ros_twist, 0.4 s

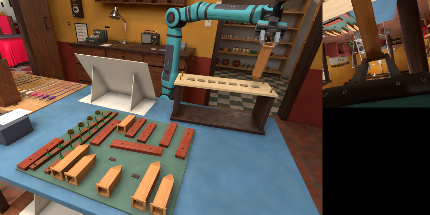R 604 352 1173, 84 -34 -42, 36 93 -4, 41. Base. Camera 1351 -55 1248, -88 -1 -47, -3 100 4

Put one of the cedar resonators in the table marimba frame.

twist: {linear: {x: -0.035, y: 0.013, z: -0.013}, angular: {x: -0.08, y: -0.48, z: 0.29}}
gripper: {position: 0.036}
cmd_vel: {linear: {x: 0.000, y: 0.000}, angular: {z: 0.000}}
